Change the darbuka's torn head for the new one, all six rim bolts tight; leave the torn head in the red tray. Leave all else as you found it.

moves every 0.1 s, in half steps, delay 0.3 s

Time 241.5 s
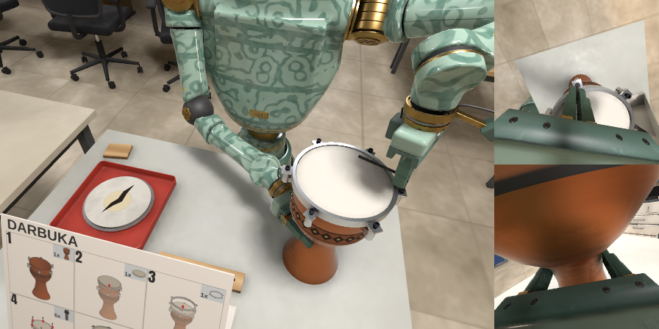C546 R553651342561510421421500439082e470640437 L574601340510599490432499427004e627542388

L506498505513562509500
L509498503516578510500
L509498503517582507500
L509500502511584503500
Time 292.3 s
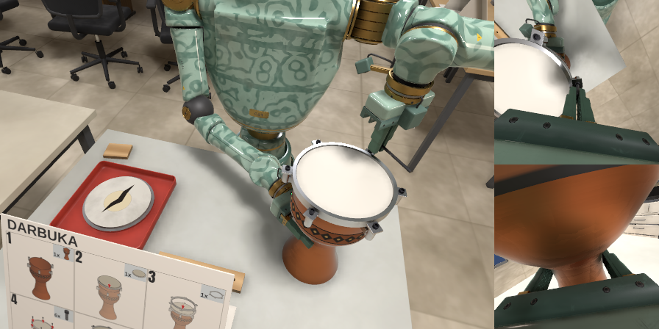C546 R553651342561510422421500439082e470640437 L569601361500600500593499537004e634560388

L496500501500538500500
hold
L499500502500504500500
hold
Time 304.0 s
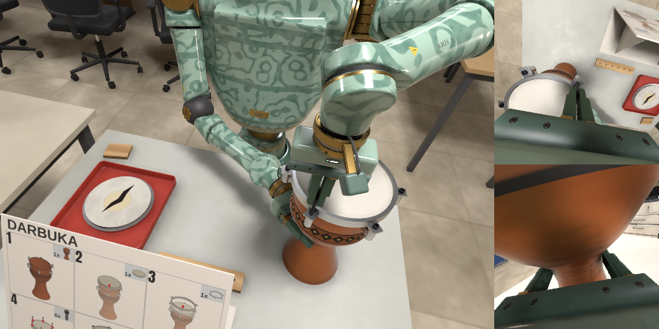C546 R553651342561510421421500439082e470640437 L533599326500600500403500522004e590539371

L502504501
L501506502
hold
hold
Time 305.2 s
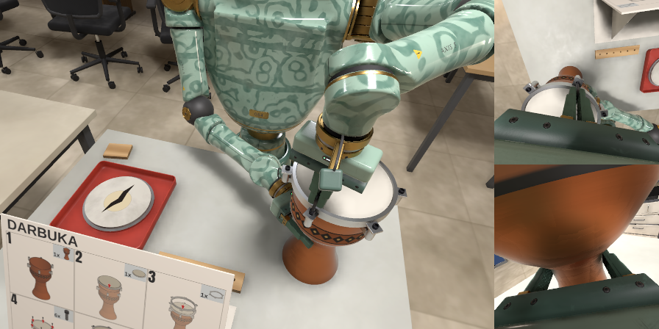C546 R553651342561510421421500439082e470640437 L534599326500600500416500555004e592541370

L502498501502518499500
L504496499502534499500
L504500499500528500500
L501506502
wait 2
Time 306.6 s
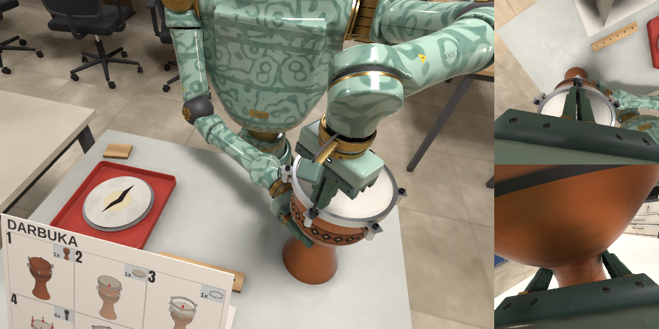C546 R553651342561510421421500439082e470640437 L535599325500600500440500580004e593544369

hold
L500500500502518499500
L502496499502534499500
L502500499500528500500
L500504500
L499504502500502500500
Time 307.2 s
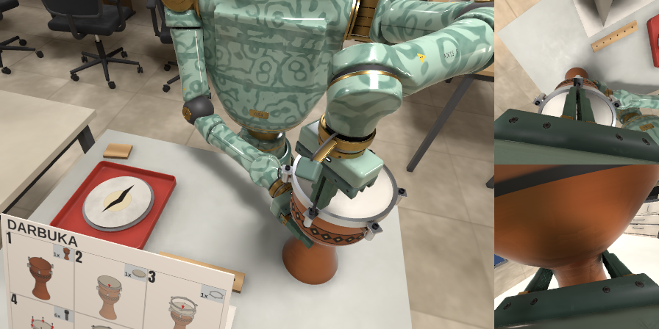C546 R553651342561510421421500439082e470640437 L535599325500600500444500583004e593545369

hold
hold
L500500500500510500500
L500496500500518500500
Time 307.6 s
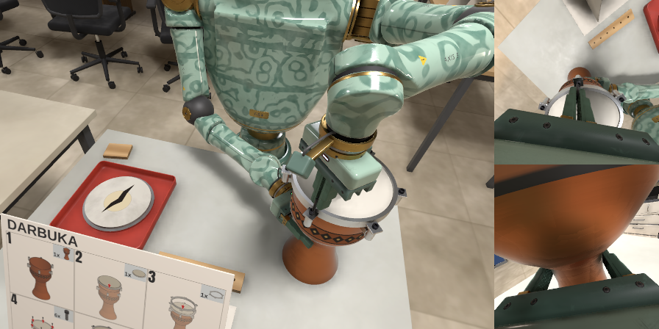C546 R553651342561510421421500439082e470640437 L535599325500600500455500589004e593546369

L500498500500514500500
L501504502
hold
hold
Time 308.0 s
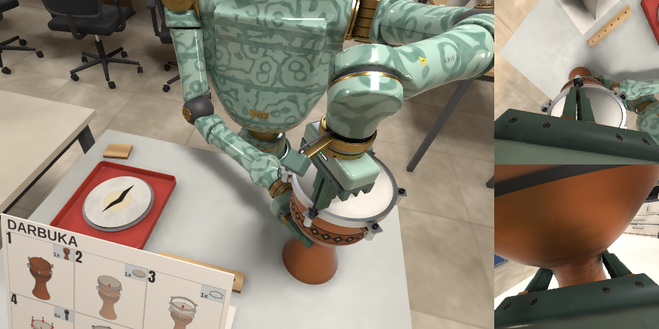C546 R553651342561510421421500439082e470640437 L535599325500600500462500593004e593547369

hold
hold
L502500501
L502502501
hold
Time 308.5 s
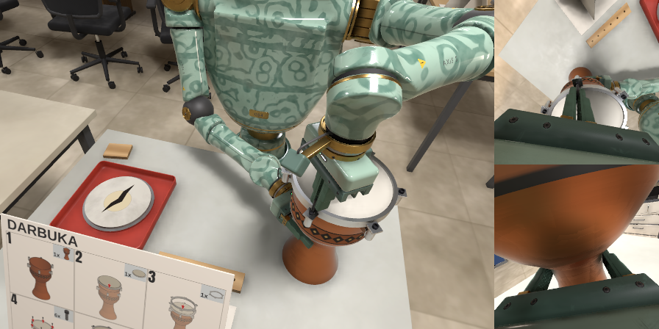C546 R553651342561510421421500439082e470640437 L535600325500600500463500593004e593547369

hold
hold
L501502502
hold
hold
L501498502500500500500
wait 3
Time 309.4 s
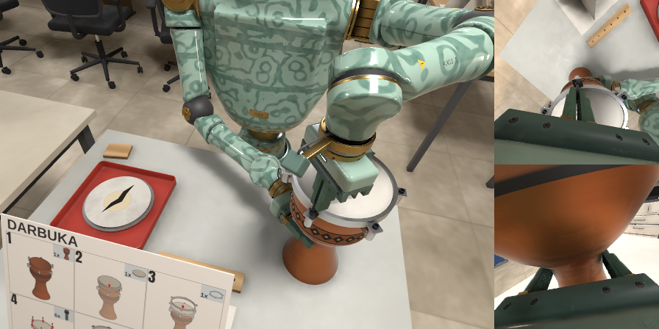C546 R553651342561510421421500439082e470640437 L535600325499600500463500593004e593548369

L501498502500500500540
L501498502500500500540
L501498502500500500540
L500500500500500500540
L500500500500500500534
hold
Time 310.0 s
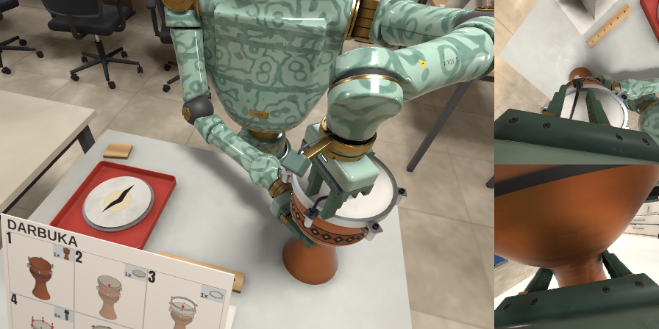C546 R553651342561510421421500439082e470640437 L535600325499600500463500593045e593547369

L515500508500496500500
L552502520502486499500
L581504520502478499500
L579502497500474500500
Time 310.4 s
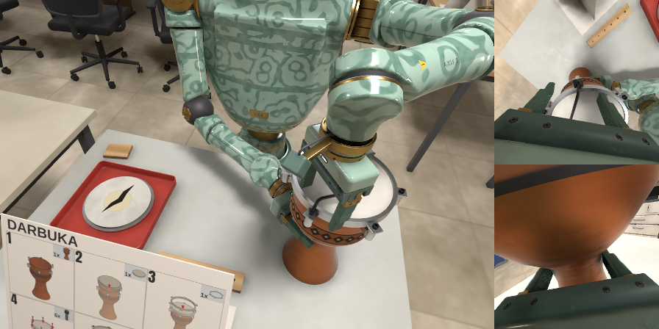C546 R553651342561510421421500439082e470640437 L535600325499600500463500593080e593548369

L560502478499474498500
L539500471499474498500
L529498470500474500500
L523498464500472500500
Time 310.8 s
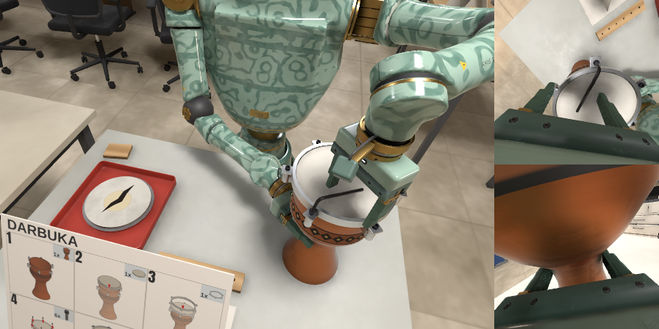C546 R553651342561510421421500439082e470640437 L549601326499600500449500586080e605548372

L513500452500474500500
L493500435499474498500
L467500431499474498500
L430498442498474499500
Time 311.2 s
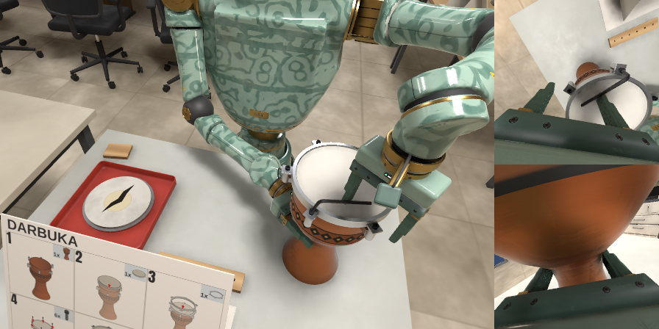C546 R553651342561510421421500439082e470640437 L555601317499600500431499573080e604548371

L405500470498474499500
L399500512498474501500
L412500554498474501500e481476506
Re500498500 L440496591498474501500e534454515
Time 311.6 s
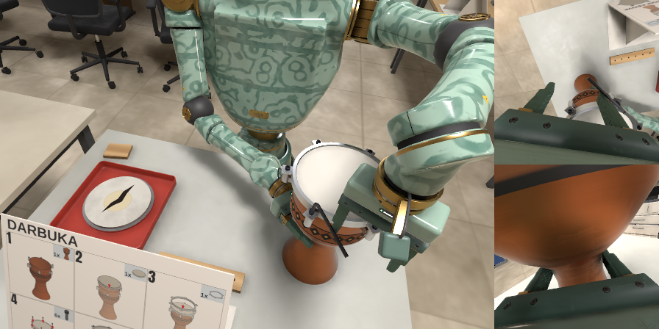C546 R553651342561510421421500439082e470640437 L546601306500600501420499561080e588550367

L481498616498474501500e571446522
L535500623500474500500
L581500603502474501500
L615496555502474501500
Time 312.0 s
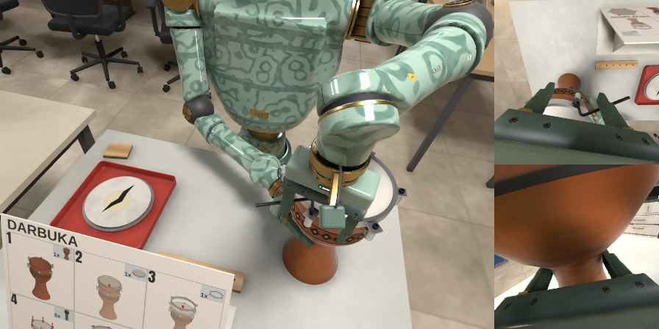C546 R553651342561510421421500439082e470640438 L530601319500600500410500544080e582546368

L621498499502476501500
L599500439504478499500
L554502400504484499500
L494500389
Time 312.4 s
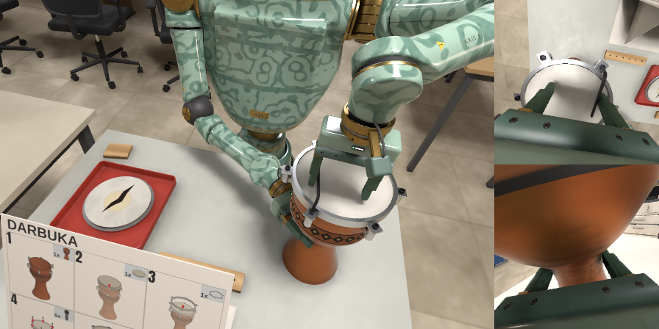C546 R553651342561510421421500439082e470640437 L551601333499600499403500525080e609540377

L443500407498498499500
L404498443
L392500487e406516478
Re500498500 L399500532
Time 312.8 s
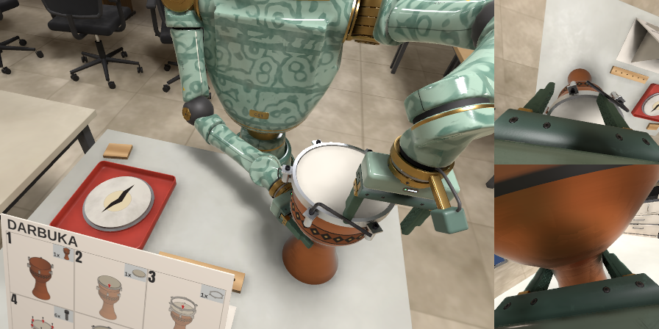C546 R553651342561510421421500439082e470641437 L553601313500600501402499517080e597545370

L425500569
L461496599
L511500612
L568498601502500501500
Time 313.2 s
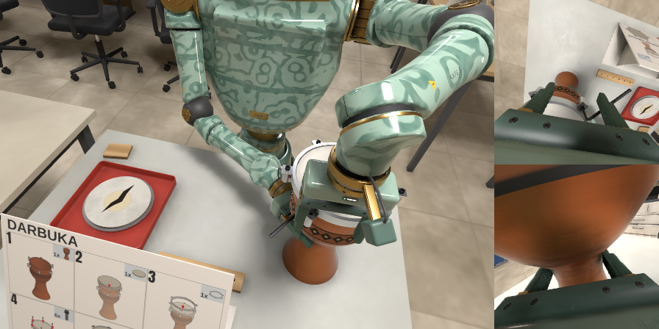C546 R553651342561510421421500439082e470641437 L534601315500600500402500517080e584546368

L607498566
L621498507
L603500452
L563500404
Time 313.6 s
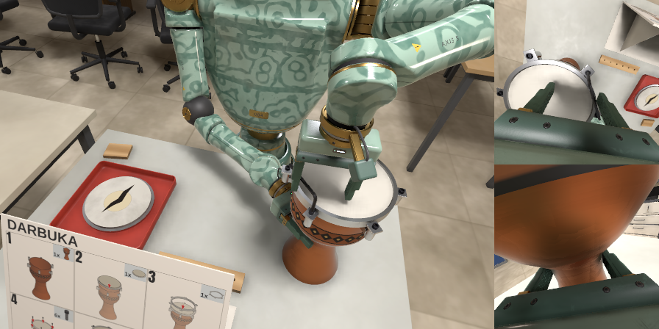C546 R553651342561510421421500439082e470640437 L543601336500600499401500517080e604539375

L512502386
L455500392
L417500425
L397500470
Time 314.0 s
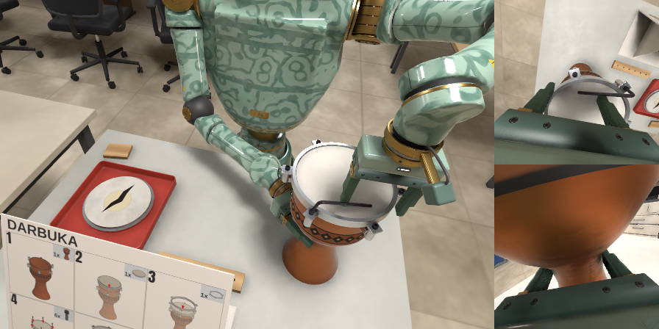C546 R553651342561510421421500439082e470640437 L557601323499600500401499517080e610543375

L399500518
L414498561
L446498591
L494498611e565462522
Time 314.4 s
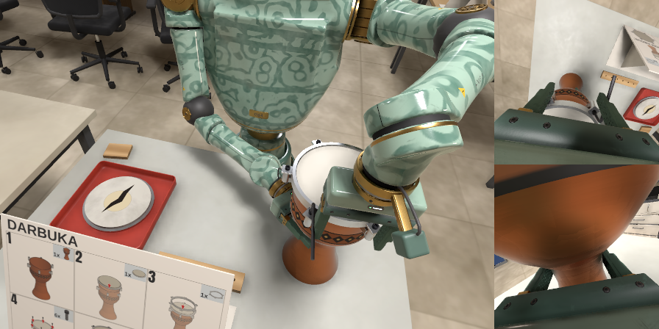C546 R553651342561510421421500439082e470640438 L541601311500600501401500517080e587547368

L544498606e595464532
L596498576
L621500526
L615502465
